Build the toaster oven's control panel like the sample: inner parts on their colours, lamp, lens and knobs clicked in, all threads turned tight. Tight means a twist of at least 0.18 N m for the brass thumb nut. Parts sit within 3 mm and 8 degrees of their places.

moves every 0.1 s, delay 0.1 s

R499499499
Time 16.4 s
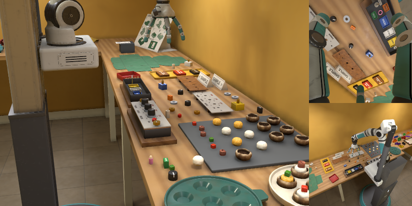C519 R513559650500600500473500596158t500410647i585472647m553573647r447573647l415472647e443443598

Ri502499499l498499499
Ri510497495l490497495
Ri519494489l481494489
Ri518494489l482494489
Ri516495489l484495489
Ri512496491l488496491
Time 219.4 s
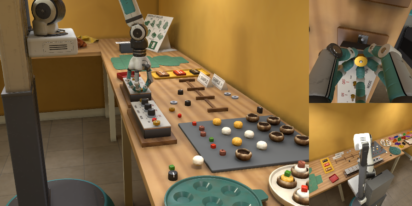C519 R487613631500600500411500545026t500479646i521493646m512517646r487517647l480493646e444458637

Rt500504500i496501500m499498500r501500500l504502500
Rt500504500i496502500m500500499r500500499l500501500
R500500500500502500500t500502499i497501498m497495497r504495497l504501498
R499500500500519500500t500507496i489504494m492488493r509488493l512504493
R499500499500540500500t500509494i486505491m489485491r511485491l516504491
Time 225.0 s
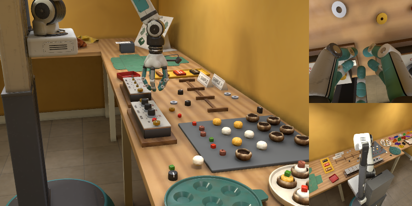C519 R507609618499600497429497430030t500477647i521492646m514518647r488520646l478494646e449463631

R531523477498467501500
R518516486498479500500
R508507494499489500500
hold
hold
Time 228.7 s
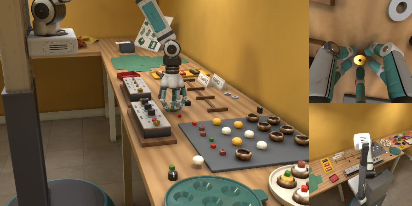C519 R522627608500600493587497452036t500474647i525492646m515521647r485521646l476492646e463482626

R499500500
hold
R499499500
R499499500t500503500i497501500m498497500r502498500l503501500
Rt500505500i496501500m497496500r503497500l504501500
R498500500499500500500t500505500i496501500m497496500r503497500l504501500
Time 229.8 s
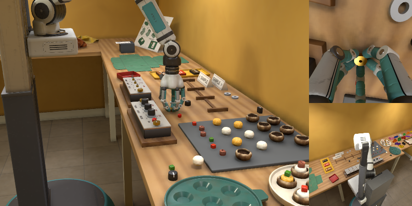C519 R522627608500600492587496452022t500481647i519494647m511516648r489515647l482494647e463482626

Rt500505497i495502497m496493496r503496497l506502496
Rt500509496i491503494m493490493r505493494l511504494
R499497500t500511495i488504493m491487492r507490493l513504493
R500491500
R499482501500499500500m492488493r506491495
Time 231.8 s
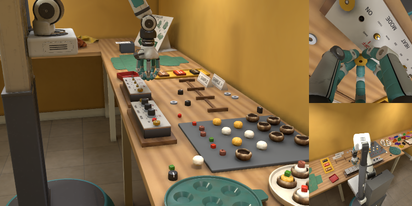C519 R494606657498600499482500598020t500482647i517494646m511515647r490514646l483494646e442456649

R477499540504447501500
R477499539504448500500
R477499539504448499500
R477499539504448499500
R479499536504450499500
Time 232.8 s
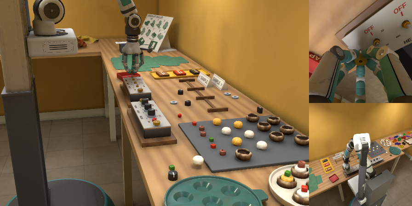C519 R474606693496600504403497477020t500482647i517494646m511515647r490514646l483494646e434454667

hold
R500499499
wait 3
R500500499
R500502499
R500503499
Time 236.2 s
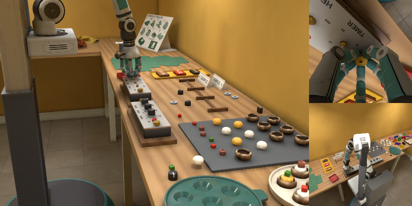C519 R474612693506600503506496600020t500483647i517494646m511516647r490515646l484495646e435456670

R499500499500540500500i487504493m490486491r505488494l512503494
R499500499500541500500
R500500499500542499500
R500500499500545499500
R500500498500547500500
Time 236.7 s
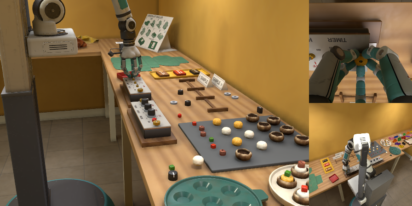C519 R474612693507600498572496569020t500483647i517494646m511516647r490514646l484495646e434456672

R500500498500550500500
R500500498500553500500
R500500498500556500500
R500500498500558500500
R500500498500559500500
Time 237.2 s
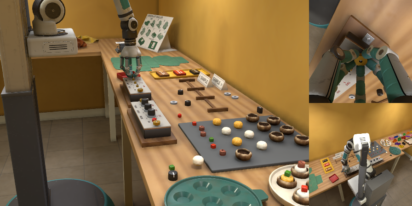C519 R474612693502600493598496482020t500482647i517494646m510515647r490514646l484494647e435457673

R500500498500560500500t501511494i487505493m491486491l512505493
R500500498500561500500
R500500498500561500500
R500500498500560500500
R500500498500560500500
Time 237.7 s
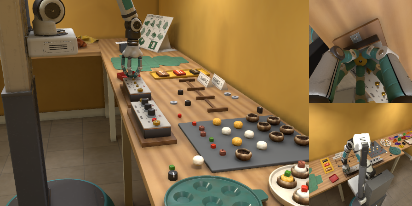C519 R474612693495600495527496404020t500482647i517494646m510515647r490514646l483494647e437459672

R500500498500561500500t500506497i493502496m495492495r503494496l507503496
R500500498500561500500t500501500i499500500m500499500r501499500l501500500
R500500498500549500500t500499500i501500500m501500500r500501500l500499500
R500500498500525500500i501500500m501500500l500499500
R499500498500507500500t500499499m501500499r500500499l500500499
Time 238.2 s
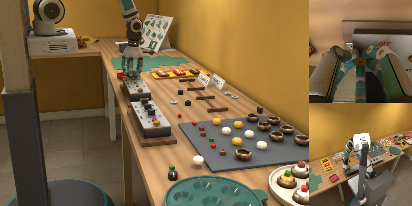C519 R474612693493600502429496429022t500481647i518494646m511516648r489515647l482494647e438458670

R499500499i502499499m501501499r499500499l499500499
Rt500496500i505498500m503504500r497503499l496499499
R499499499500497500500t500494500m503504500r496504500l494499500
R499499499500477500500t500496500r497504500l496499500
R499499499500454500500t500499500m501501500r499502501
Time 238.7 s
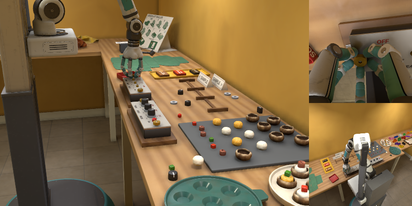C519 R474612693493600502426496433030t500477647i522493646m514519647r486518646l478493646e438458670

R499500499500443500500
R499499499500441500500
R499499499500440500500
R499499500500440500500
R499499499500440500500
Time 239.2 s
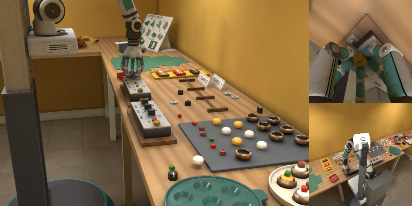C519 R474612693494600495516496401033t500475647i523492646m514520647r485520647l476492647e438459672

R499499499501440500500
R499499499501440500500
R499499498500440500500
R499499498500442500500
R499499499500444500500
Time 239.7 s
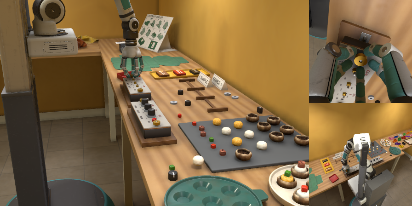C519 R474612693502600493596496472033t500476647i523492646m514520647r485520647l476492647e435458673

R499499498500448500500
R499499498500452500500
R500500499500454500500
R499500499500456500500
R499499498500459500500
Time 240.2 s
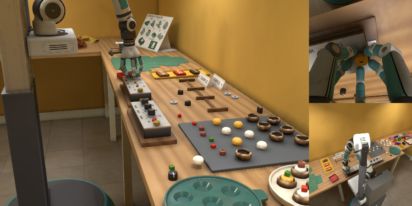C519 R474612693507600497578496563033t500476647i523492646m514520647r485520647l476492647e434457672

R500499498500460500500
R500499499500460500500
R500499499500461500500
R500499498500461500500
R499499498500461500500
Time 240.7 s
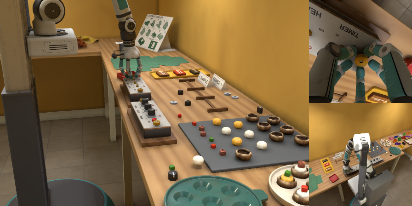C519 R474612693507600502514497599033t500476647i523492646m514520647r485520647l476492647e435456670

R499499499500461500500
R500499499501461500500
R500499499501460500500
R500499499500459500500
R500499499500458500500
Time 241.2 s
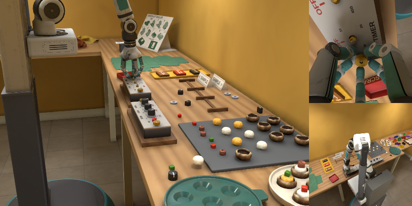C519 R474612693503600507445496583033t500476647i523492646m514520647r485520647l476492647e436456669

R500500499500456500500
R499500499500453499500
R499499499500450500500t500504500i498501500m498497500r503497500l503501500
R499498500500448500500t500505500i496502500m497496500r503496500l505502500
R500499501497456499500t500505500m497495500r503495500
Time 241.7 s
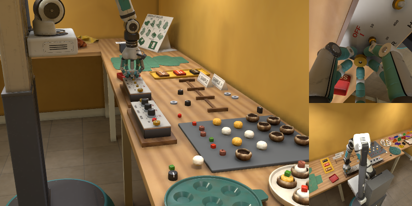C519 R474612693497600506401496513032t500476647i522493646m514520647r486520647l477492647e437457669

R499499501497476499500t500505500i496501501m497495500r503495500l505502500
Rt500505500i496501501m497495500r504495500l505502500
R500499499500499500500t500501500i500500499m499499499r504495500l505502500
Rt500502499i497501498m497497498r502498498l502500499
Rt500506497i492502496m494492495r505493495l507502496
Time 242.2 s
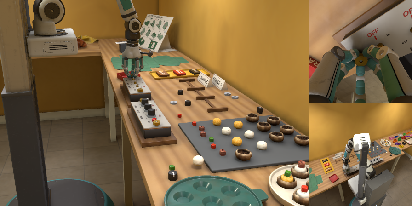C519 R474612693496600502404496473021t500482648i520494648m512516648r489514648l483495648e437458670

R500500497502508500500t500510495i486504494m491488493r508490492l511503493
R500500496504529500500t500509496i488504495m492489494r507491494l510503495
R500499497503546500500m493490494l510502495
R499499498501551500500t500509496i489504495m492489494r509490493l512502494
R499499498500550500500t500509495i488504494m492488493r510488492l514502493
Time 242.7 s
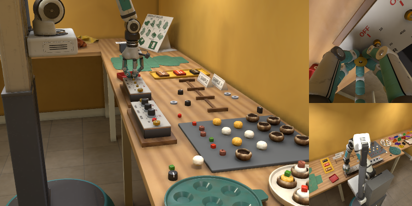C519 R474612693497600507400497509020t500483647i518495647m511515647r489514647l483495647e437457669

R499499498500547500500t500511495i486504493m491487492r511487491l515503492
R499500498500544500500t500510494m491486491
R499499498500542500500
R499499498501541500500
R499499499501540500500
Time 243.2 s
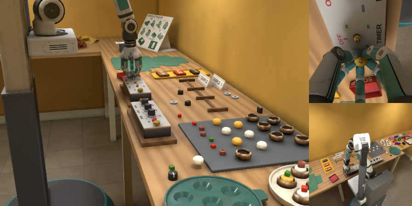C519 R474612693503600506442497581019t500483647i518495647m511515647r489514647l483496647e436456669

R499499499500539500500
R500499498500539500500
R500499498500538500500
R499499499500538500500
R499499499500538499500
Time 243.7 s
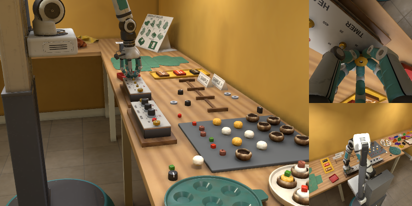C519 R474612693506600503511496599019t500483646i518494647m512515647r490514647l484496647e435456670

R500499498500539499500t500510495m489488491l514502492
R500499499500540500500
R500499499500542500500
R500499499500544500500
R500499499500546500500
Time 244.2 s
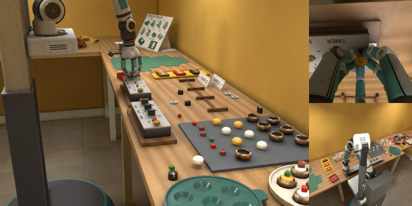C519 R474612693507600497580496560019t500483647i518494647m511514647r490513647l484495646e435457672

R500499499500549500500
R500499499500553500500
R500499499500556500500
R500499498499558500500
R500499498499560500500m490489493r511489492l515502492
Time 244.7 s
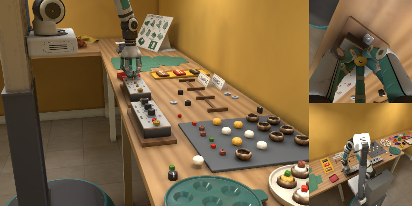C519 R474612693502600493598497479019t500483647i518494647m511514647r489513647l484495647e436458673

R500499498500561500500
R500499498500561500500
R500499498500560500500
R500499498500560500500
R500499498500561500500i487505493r510489492l514502492
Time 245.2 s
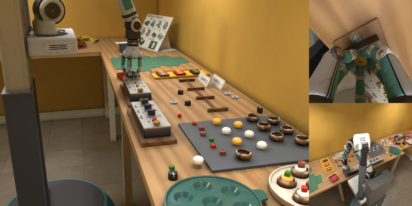C519 R473612693494600495524497403019t500482647i518494647m511514647r490513647l483495647e438459672

R500499498500561500500t500505498i494503497m495495497r505495497l507501497
R500499498500560500500t500499500i500500501m501500500r501500500l501500500
R500500498500545500500i501500500m501500500r500501500l500500499
R500500498500521500500i501500500m501500500l500500499
Rt500499499i501500499m500501499r500500499l500499499
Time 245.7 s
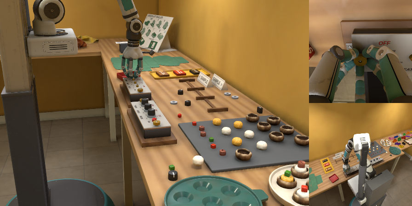C519 R474612693493600502428496430022t500481647i519494648m512515648r488514648l481495648e438458670

Ri502499499m501502499r500501499l500499499
Rt500495500i505498500m503505500r497504499l497497500
R500499499500500500500t500495500m503505500r496506499l496497499
R499499499500494500500t500497500i503499500r497505499
R499499499500473500500m500502500r499502500l498500500
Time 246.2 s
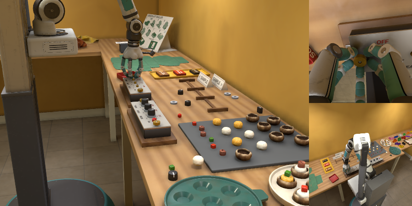C519 R474612693493600502425496434030t500476647i523492647m514518647r486518647l478493647e439458670

R499498500500451500500
R499498500500441500500
R499499499500440500500r501500500l501500500
R499499499500440500500
R499499499500440500500
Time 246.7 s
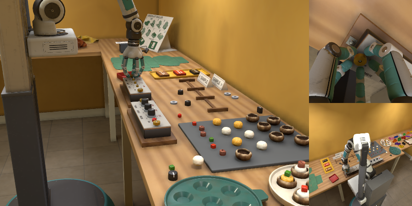C519 R474612693494600496499496400034t500475647i524492647m514520647r485520646l476492647e438459672

R499499499500440500500
R499499499500440500500
R499499499500440500500
R498500498500441500500
R499499498500443500500
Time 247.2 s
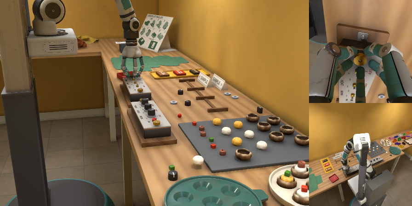C519 R474612693501600492590496456034t500475647i524492647m514520647r486520646l477492646e436458673

R499499498500445500500
R499499499500449501500
R500499499500452500500
R500499498500454500500
R499499498500457500500
